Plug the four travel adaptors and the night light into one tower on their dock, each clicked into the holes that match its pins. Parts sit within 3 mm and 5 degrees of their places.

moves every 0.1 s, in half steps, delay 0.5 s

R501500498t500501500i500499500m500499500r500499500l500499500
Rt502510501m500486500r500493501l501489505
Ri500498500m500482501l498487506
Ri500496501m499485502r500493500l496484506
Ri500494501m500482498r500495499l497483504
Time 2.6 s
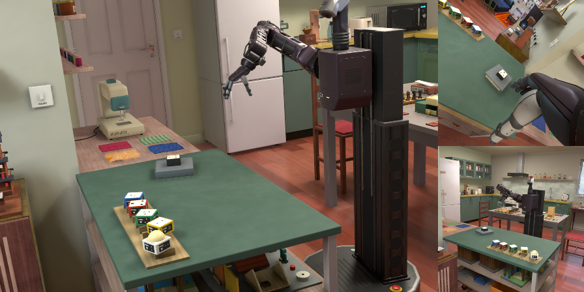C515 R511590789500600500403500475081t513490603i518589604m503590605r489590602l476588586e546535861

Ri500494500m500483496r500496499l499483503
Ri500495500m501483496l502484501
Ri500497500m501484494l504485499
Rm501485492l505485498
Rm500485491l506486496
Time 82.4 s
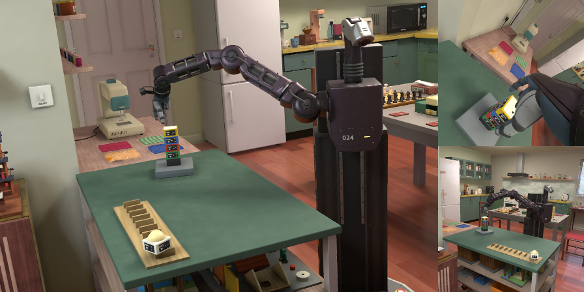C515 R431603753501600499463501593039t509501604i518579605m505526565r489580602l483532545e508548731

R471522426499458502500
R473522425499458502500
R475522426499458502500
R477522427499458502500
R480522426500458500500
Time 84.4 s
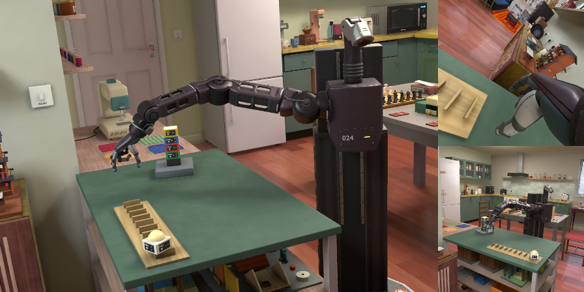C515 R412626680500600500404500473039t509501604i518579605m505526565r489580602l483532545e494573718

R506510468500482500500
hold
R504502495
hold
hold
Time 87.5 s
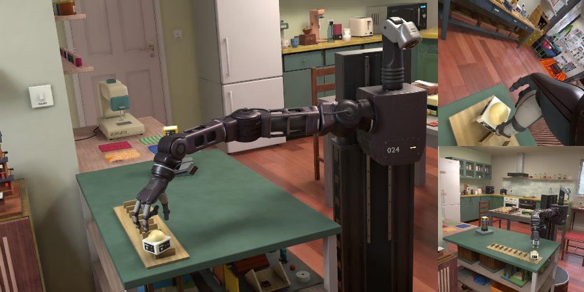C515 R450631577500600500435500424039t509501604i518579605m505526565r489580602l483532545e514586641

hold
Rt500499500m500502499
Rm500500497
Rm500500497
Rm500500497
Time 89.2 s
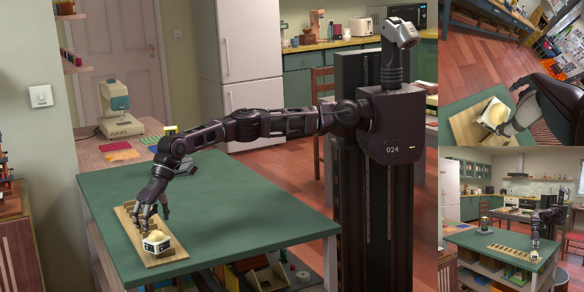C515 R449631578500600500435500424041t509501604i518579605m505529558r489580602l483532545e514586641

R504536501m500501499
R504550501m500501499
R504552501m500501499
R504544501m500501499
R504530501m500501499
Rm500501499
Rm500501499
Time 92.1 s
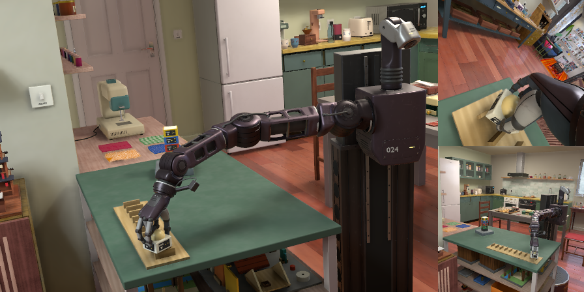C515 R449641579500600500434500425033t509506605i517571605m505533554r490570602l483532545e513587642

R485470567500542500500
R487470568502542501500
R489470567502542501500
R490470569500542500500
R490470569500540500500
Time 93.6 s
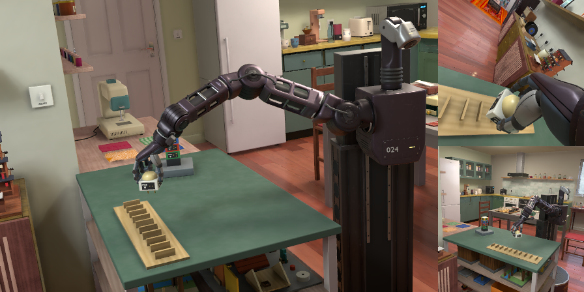C515 R440615626500600499401500515033t509507605i517571605m505533554r489571602l483532545e521555659

R517470573500542500500
R519470574500542500500
R521470573502542501500
R525472574503542499500
R529470575503542499500
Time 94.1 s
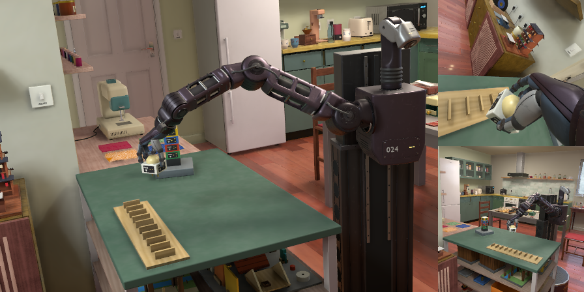C515 R441608645500600500413500549033t509507605i517571605m505533554r489571602l483532545e524549661

R530470576500542500500
R531470574500542500500
R529472569500538500500e507492505
R526476560500534500500e505492491
R521482545502526501500e503494486
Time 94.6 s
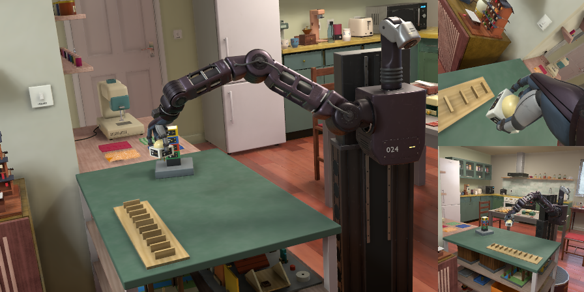C515 R446601663500600500436500577033t509507605i517571605m505533554r489571602l483532545e527545665

R516488530502518501500e499498491
R509494514e498500495
R505496504
R503498499501500498500
hold
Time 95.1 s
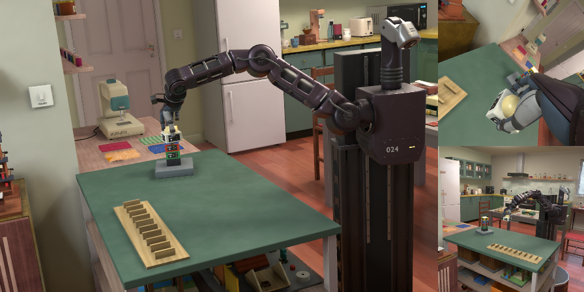C515 R452595680499600499464501593033t509507605i517571605m505533554r489571602l483532545e530542666

hold
hold
hold
hold
R501498496
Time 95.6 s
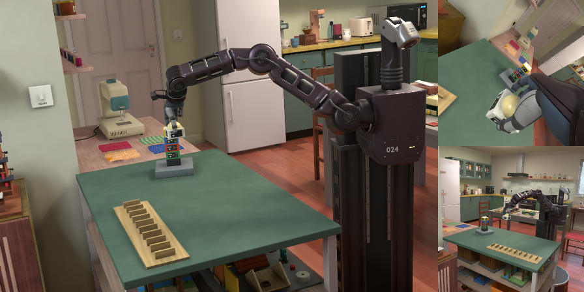C515 R454594683500600500469500595033t509507605i517571605m505533554r489571602l483532545e530542665

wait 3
B499500500
B493497496
B481493489
R501500503 B467489480
B455486473
B446482467
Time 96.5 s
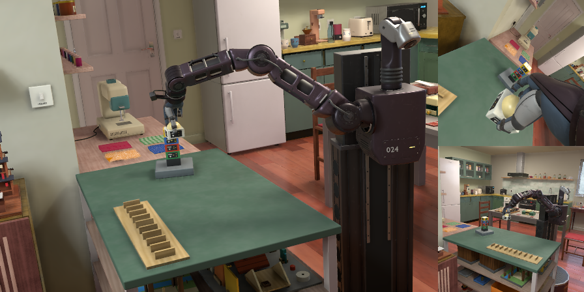C515 R453594683500600500469500595033t509507605i517571605m505533554r489571602l483532545e530542665

B441481465
B438480463
B441481465
B447483468
B457486474
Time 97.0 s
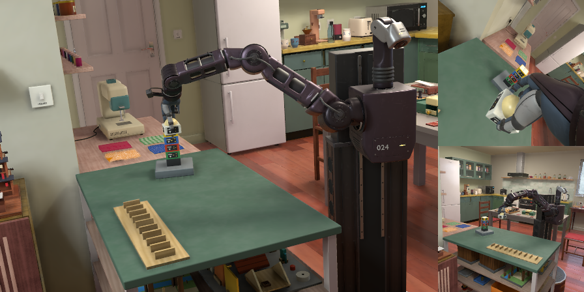C515 R447594707500600500475500597033t509507605i517571605m505533554r489571602l483532545e521542689

B468489480
B481494488
hold
hold
hold
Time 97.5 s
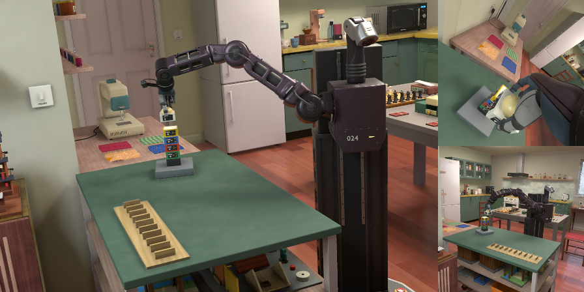C515 R440594758500600500487500599033t509507605i517571605m505533554r489571602l483532545e511542729

hold
hold
hold
hold
hold
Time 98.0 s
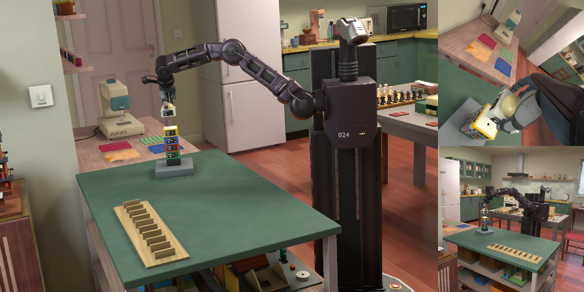C515 R440594769500600500490500599033t509507605i517571605m505533554r489571602l483532545e510542735

R503506493
R504516491500498500500
R505522487
R505520487
R504512491499500502500
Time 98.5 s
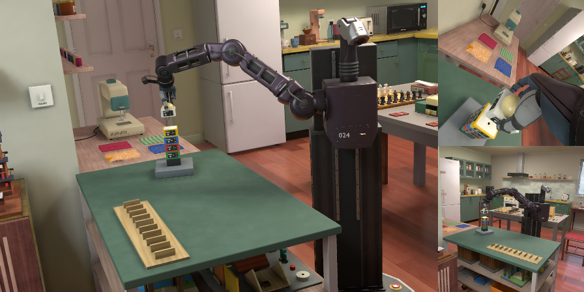C515 R439594769500600500490500599033t509507605i517571605m505533554r489571602l483532545e510542736

hold
hold
hold
R503504497500498500500
R503510497
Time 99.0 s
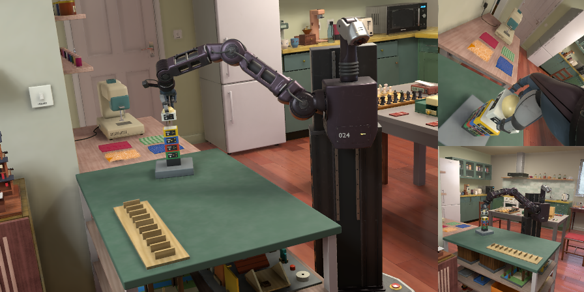C515 R440598767500600500489500599033t509507605i517571605m505533554r489571602l483532545e510542735

R503514499
R501512498
R501510498
R503508497
R503506497
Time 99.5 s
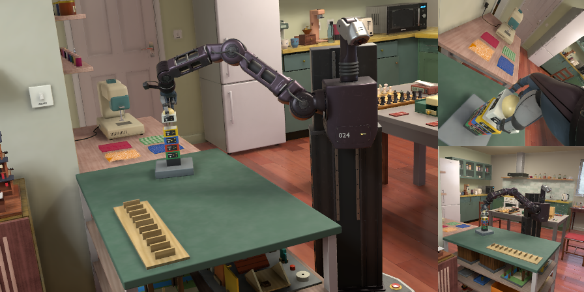C515 R440600767499600499488501599033t509507605i517571605m505533554r489571602l483532545e510542735

hold
hold
hold
R503506499
R503514499
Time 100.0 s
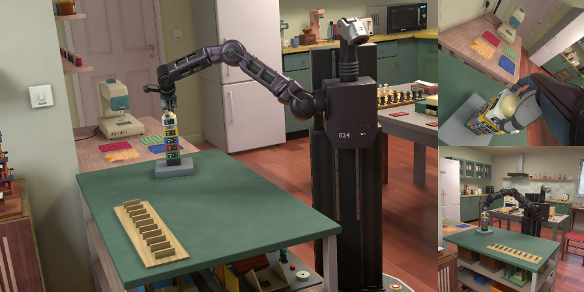C515 R440602767499600499488501599033t509507605i517571605m505533554r489571602l483532545e510542736

R503520497r500498500
R501524496r501497499
R501522498r501496499
R501526496r501495499
R500532496i500495500r501494500
R500536496
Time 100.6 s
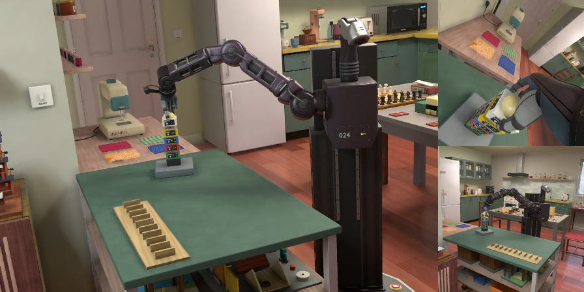C515 R440604767499600499488501599033t510507605i517571605m505533554r489571602l483532545e510543736

R501530496
Rr499500500
Rm500500501
hold
hold
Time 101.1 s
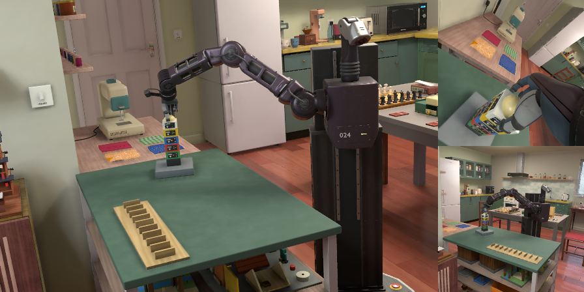C515 R440606767499600500488500599033t510506605i517570605m505533552r490569602l483532545e509544736

R500520496r500498501
R500512496
R500504496
R501496496r501499499
R501494496
Rr502500499
Rt500511500i500494500r502497499
Rr501495499
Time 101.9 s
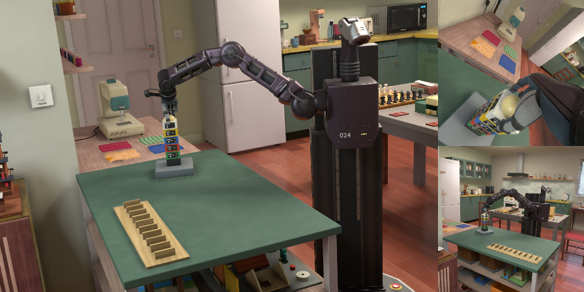C515 R440606767499600500488500599033t510506605i517570605m505533552r489570603l483532545e509544736

Rr500494500
Rt498498500i500506500r501506500
Rt498498500
Rt498498500i499507500r502507500
Ri500506499r500506500
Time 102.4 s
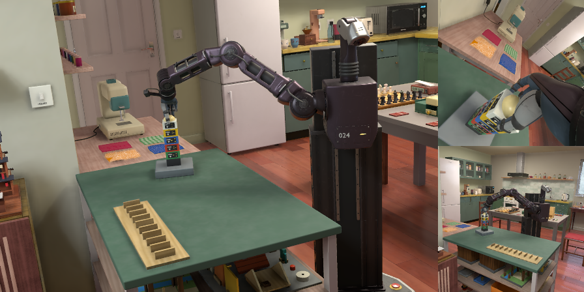C515 R440606767500600499488501599033t509507605i517571606m505533553r490571602l483532545e509543736

Rt500501500i500502500r499502500
Rt500499499
Rt500498499r499500500
Rr499500500
hold
Rt500498500
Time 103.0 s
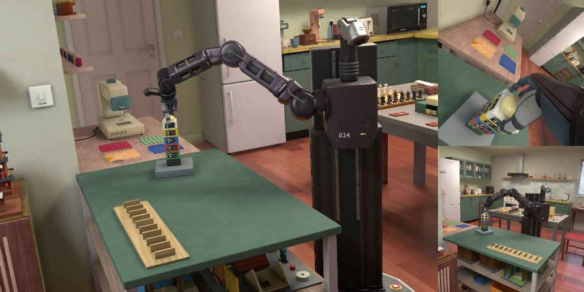C515 R440605767499600499488501599039t507504605i517579605m505533553r492579602l483532545e509543736

R503500497
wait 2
R501486498
R501472498
R503450499
R503434497
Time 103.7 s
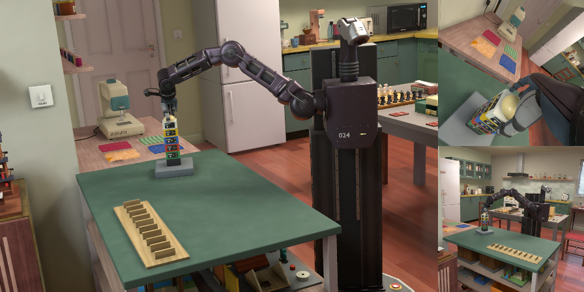C515 R440606767499600499488501599042t507501604i517579606m505533553r490579602l483532545e509543736

R503424497e503488486
R503426497e499490476
R503440499e496496477
R501458496503500499500e496502488
R501478498e495504496
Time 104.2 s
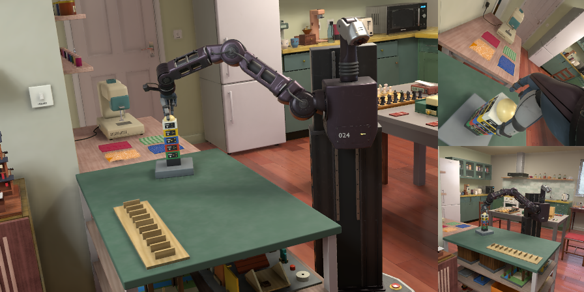C515 R440597767499600499488501599042t507501604i517579606m505533553r490579602l483532545e511541736

R503492499
hold
hold
hold
hold
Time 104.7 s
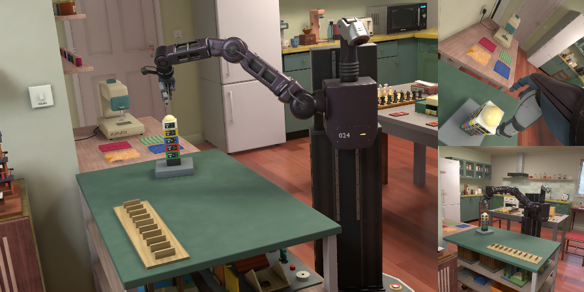C515 R440584767500600500488500599042t507501604i517579606m505533553r490579602l483532545e511540732

hold
hold
hold
hold
hold
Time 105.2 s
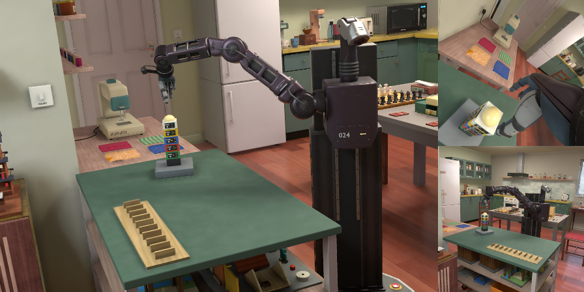C515 R440584767500600500488500599042t507501604i517579606m505533553r490579602l483532545e511539732

hold
hold
hold
hold
hold
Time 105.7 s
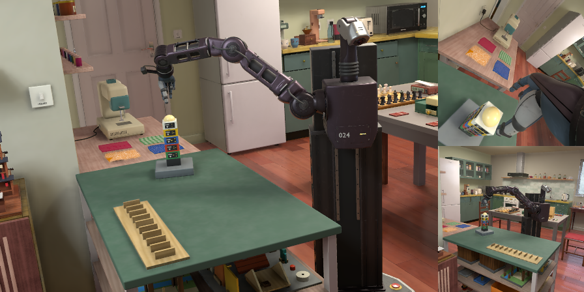C515 R440584767500600500488500599042t507501604i517579606m505533553r490579602l483532545e511539732

done
